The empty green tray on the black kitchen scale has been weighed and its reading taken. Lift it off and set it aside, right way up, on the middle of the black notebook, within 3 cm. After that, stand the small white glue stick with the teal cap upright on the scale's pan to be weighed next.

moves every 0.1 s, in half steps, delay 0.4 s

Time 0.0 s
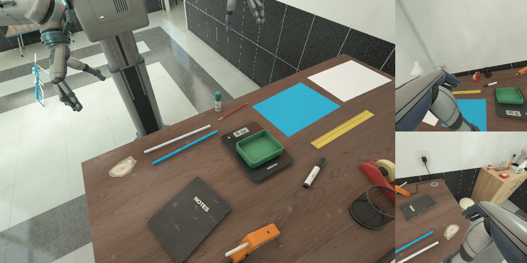C549 R415586368547588500461521410093t515490622i521603619m504605623r487605619l472601598e314537395 L532575430509589455417531546093t515510622i521397619m504395623r487394619l472398598e453479478

hold
L501500496
L501500482498504498500
L502498456497510493500e515506487
L502498425494514489500e526508482
L498498394490518486500e534514472
L491498366485522485500e542522463
L480498348479522484500e549528456
L469496333472518485500e554536453
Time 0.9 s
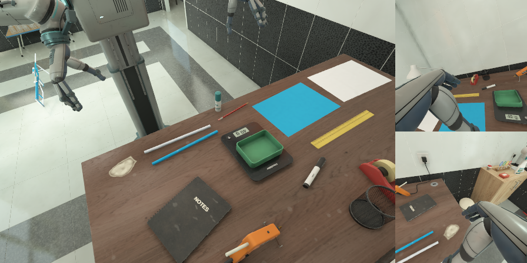C549 R415586368547588500461521410093t515490622i521603619m504605623r487605619l472601598e314537395 L532575421510588453421536550093t515510622i521397619m504395623r487394619l472398598e456480475

L460492327468512486500e556544452
L457488329463502491500e558552450
L461484342462490497500e560560450
L473484363465478503500e560566454
L492488391469466512500e556570460
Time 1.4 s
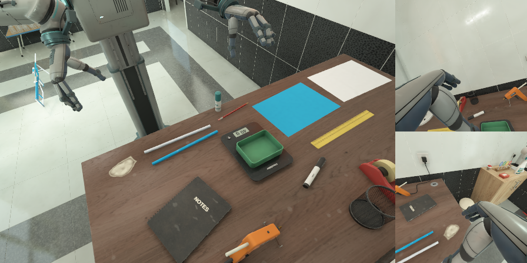C549 R415586368547588500461521410093t515490622i521603619m504605623r487605619l472601598e314537395 L526573378511574434437557553093t515510622i521397619m504395623r487394619l472398598e469488464

L511498419478456520500e555576466
L532512449489452528500e550574475
L546526474495450536500e543572480
L550540493503452539500e538568485
L549552509510456543500e532562490
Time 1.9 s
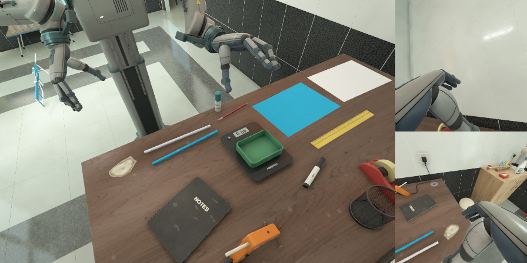C549 R415586368547588500461521410093t515490622i521603619m504605623r487605619l472601598e314537395 L522570344526554420424563518093t515510622i521397619m504395623r487394619l472398598e485506452

L543556518513464541500e527554495
L535552521511472537500e521544498
L525544521510478530500e516536499
L515534517508486524500
L508520510506492513500
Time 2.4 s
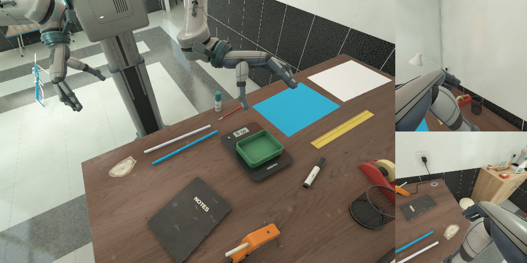C549 R415586368547588500461521410093t515490622i521603619m504605623r487605619l472601598e314537395 L534580342535568435407533484093t515510622i521397619m504395623r487394619l472398598e493521449

L504506503
L498500500500500500500
hold
hold
hold
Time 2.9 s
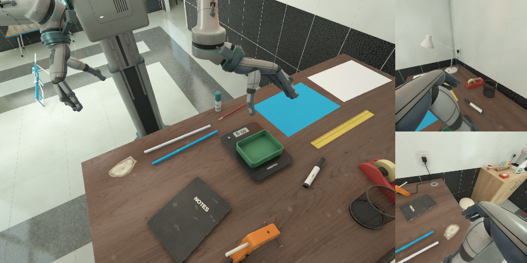C549 R415586368547588500461521410093t515490622i521603619m504605623r487605619l472601598e314537395 L539590347528579446405514471093t515510622i521397619m504395623r487394619l472398598e497530448

R500506500e500508500 L500506500e502508500
R500518500e500520500 L500518500e502520500
R500532500e500532500 L500534500e500532500
R500544500e500538500 L500544498e500540500
R500550500e500538500 L500548498e500544498
R500542500e500536500 L500542500e500538500
R500534500e500536500 L500536500e500534500
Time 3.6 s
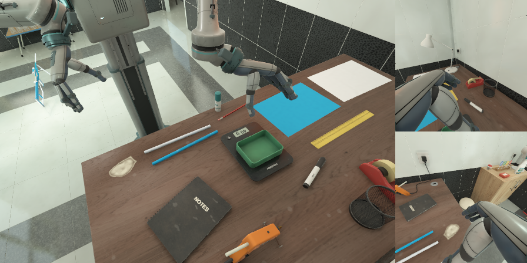C549 R415589368547588500461521410093t515490622i521603619m504605623r487605619l472601598e314541395 L539593347528579446405514471093t515510622i521397619m504395623r487394619l472398598e497534448

R500532500e500532500 L500530500e500532500
R500532500e500532500 L500532500e500532502
R500532500e500534500 L500532500e500532502
R500534500e500536500 L500534500e500534502
R500536500e500538500 L500536500e500536500
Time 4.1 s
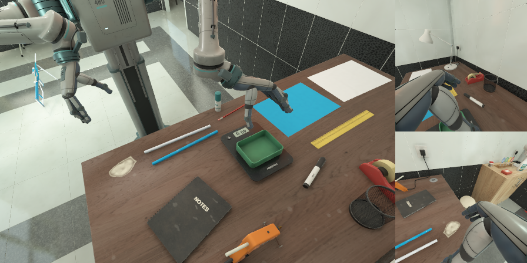C549 R415600368547588500461521410093t515490622i521603619m504605623r487605619l472601598e314551395 L539604347528579446405514471093t515510622i521397619m504395623r487394619l472398598e497544448

R500534500e500536500 L500536500e500536500
R500536500e500534500 L500536500e500536500
R500536500e500534500 L500536500e500536500
R500534500e500536500 L500534500e500534502
R500536500e500536500 L500534500e500536502
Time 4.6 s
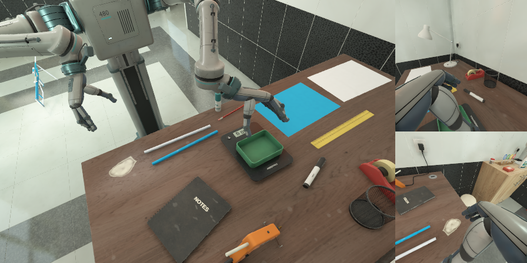C549 R415610368547588500461521410093t515490622i521603619m504605623r487605619l472601598e314561395 L539614347528579446405514471093t515510622i521397619m504395623r487394619l472398598e497554448

R500538500e500538500 L500536500e500538502
R500532500e500540500 L500532500e500536502
R500520500e500532500 L500522500e502526502
R500508500 Le502512502
hold
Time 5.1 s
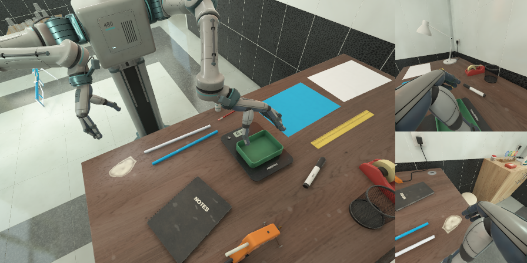C549 R415620368547588500461521410093t515490622i521603619m504605623r487605619l472601598e314570395 L539623347528579446405514472093t515510622i521397619m504395623r487394619l472398598e497564448

R500500500
hold
hold
L480506496t500493500i500506502m500507500r500507500l500505503
L459510492t500488500i500511503m500512500r500512500l500508504
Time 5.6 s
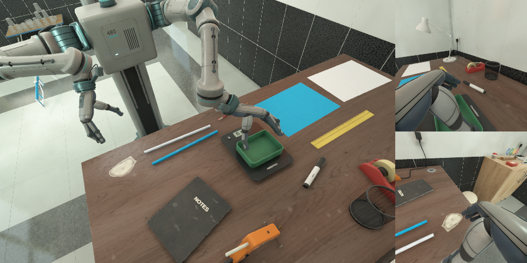C549 R415623368547588500461521410093t515490622i521603619m504605623r487605619l472601598e314575395 L539627347528579445405514471093t515510622i521397619m504395623r487394619l472398598e497567449

L451514491t500489500i500511503m500512500r500511500l500509504
L453520489500500502500t500489500i500510502m500512500r500511500l500509504
L467522492t500488500i500510501m500512500r500511500
L483520495t500489500i500512501m500512500r500511500l501506502
L495518495t500492500i500514500m500512500r500510500l501509503
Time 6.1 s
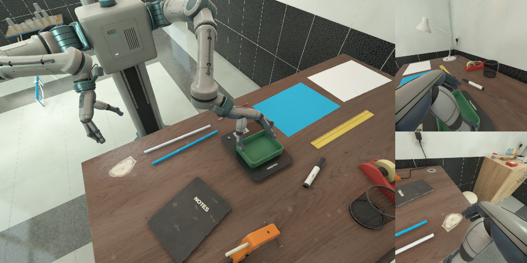C549 R415623368547588500461521410093t515490622i521603619m504605623r487605619l472601598e314575395 L532629346528579445405514472079t515500622i521406622m504405623r488405620l472406602e495567447

L500520492t500494500i500512500m500512500r500511500l500510502
L502524488t500495500i500510500m500512500r500512500l500509502
L502528490t500495500i500508500r500513500l500509501
L503528493t500493500m500506500r500506500l500511501
L501526496t500492500i500505500m500504500r500505500
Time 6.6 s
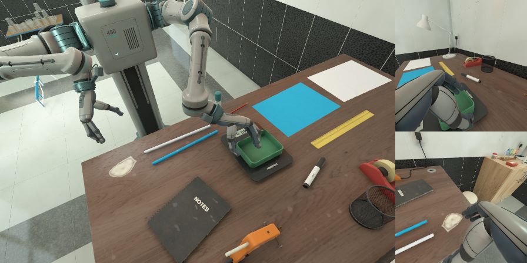C549 R415623368547588500461521410093t515490622i521603619m504605623r487605619l472601598e314575395 L527634344528579445405513471047t515486622i521424623m504424623r488421620l472418606e492571444

L500524498t500491500
L500520498t500497499i500504500m500502500
L500514498t501491497i500506499m500503499
L500508500t500495500i500506499m500506500r500506500l500505500
L500506500t499497501i500505499
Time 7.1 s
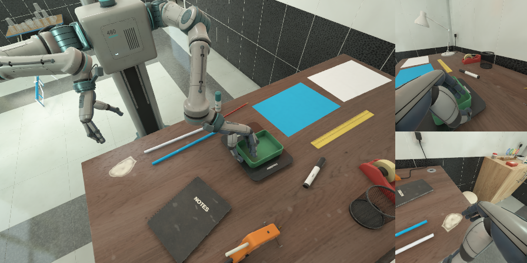C549 R415623368547588500461521410093t515490622i521603619m504605623r487605619l472601598e314575395 L528642342527579446405513471027t515476622i521434623m504434623r488434620l472432608e490576441

L500506500t499499501m500504500r500507500l500505500
Lt500496500i500501500m500505500r500506499l500505500
Lt500495500m500505500r500506500l500505500
Lt500495500m500505500r500506500l500506499
Lt500495500i500504499m500505500l500506499
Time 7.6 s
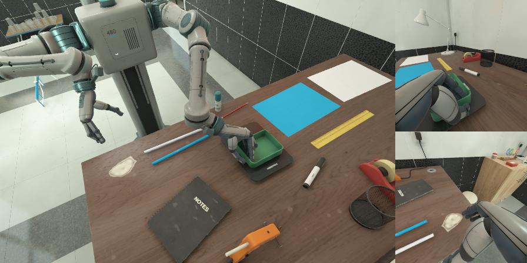C549 R415623368547588500461521410093t515490622i521603619m504605623r487605619l472601598e314575395 L528644342528579445405513471014t515469622i521441622m504440623r488440620l472437608e490578441

Lt500495500
Lt500495500i500504499l500501500
Lt500499500i500503499
Lt500495498i500501500m500502499r500503500l500503499
Lt501488495i499504499m500504498
